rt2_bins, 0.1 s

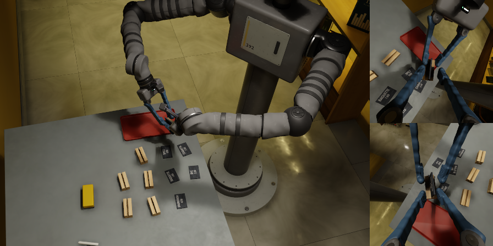R 475 -190 133, 6 60 -80, 99 -10 0, 28. L 490 -146 161, -35 -52 -78, -94 15 32, 36. Camera 1320 379 1443, -53 -30 -79, -56 83 6

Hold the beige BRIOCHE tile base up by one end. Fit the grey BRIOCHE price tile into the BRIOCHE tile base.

0 128 128 128 128 128 128 255 131 136 137 129 124 128 181
